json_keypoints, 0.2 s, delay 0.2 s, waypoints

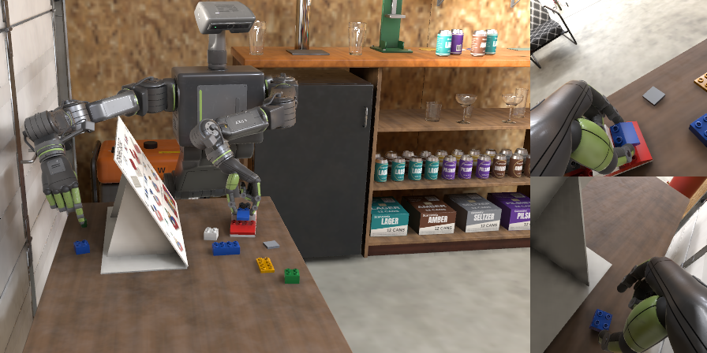R 627 -455 837, -3 24 -97, 99 10 -1, 37, tips 15 11 124, 15 83 125, 7 43 74, -10 40 66, -21 39 60. L 606 -51 803, 33 -9 -94, -26 -97 0, 16, tips 14 -24 124, 15 -65 125, 7 -45 63, -10 -43 56, -22 -42 51. Base. Camera 2080 -419 1382, -92 26 -31, 27 96 2
{"right": {"points": [630.5, -483.7, 953.5, 598.3, -457.5, 837.3, 655.3, -451.6, 837.0], "thumb": [15.3, 10.8, 123.9], "index": [15.0, 82.9, 125.2], "middle": [6.7, 43.4, 73.7], "ring": [-9.8, 40.2, 66.0], "little": [-21.5, 38.7, 59.8]}, "left": {"points": [566.8, -40.4, 916.2, 601.5, -68.4, 803.3, 610.7, -33.7, 803.2], "thumb": [14.5, -23.9, 124.0], "index": [14.9, -65.2, 125.1], "middle": [6.6, -44.5, 62.9], "ring": [-10.4, -42.9, 55.6], "little": [-22.1, -41.5, 50.9]}, "base": [0.0, 0.0, 0.000]}

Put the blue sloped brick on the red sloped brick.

{"right": {"points": [633.3, -483.7, 909.0, 599.5, -459.3, 792.8, 656.4, -450.2, 792.5], "thumb": [15.4, 10.3, 123.6], "index": [15.9, 83.4, 125.0], "middle": [6.7, 43.4, 73.8], "ring": [-9.9, 40.2, 65.9], "little": [-21.0, 38.7, 59.2]}, "left": {"points": [567.0, -40.4, 916.1, 603.2, -60.9, 803.1, 608.7, -41.1, 803.2], "thumb": [15.3, -37.9, 121.0], "index": [17.3, -51.7, 121.1], "middle": [6.6, -44.6, 62.8], "ring": [-9.7, -42.3, 56.2], "little": [-21.7, -41.5, 50.9]}, "base": [0.1, 0.1, 0.000]}
